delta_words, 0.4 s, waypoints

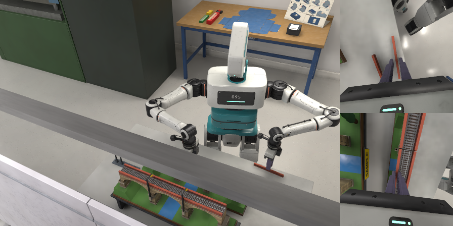R 13 1258 1037, 0 100 0, 48 0 88, 7. L 468 1400 1130, 0 100 0, 57 0 82, 21. Base. Camera 1444, -5 64 76, 100 8 0

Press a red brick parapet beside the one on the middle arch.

R down 3 tipaway 0 close 7 L right 0 B500500500
